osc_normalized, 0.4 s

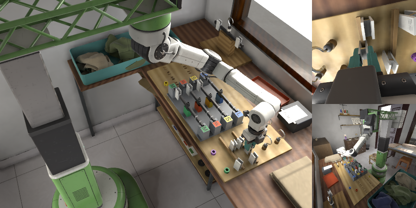R 670 -289 64, 0 0 -100, -100 -1 0, 18. Base. Camera -27 -802 1223, 28 60 -75, 90 -44 -2

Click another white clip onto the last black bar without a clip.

[0.011, 0.052, 0.417, 0.000, 0.000, 0.000, 1.00, 0.000, 0.000, 0.000]
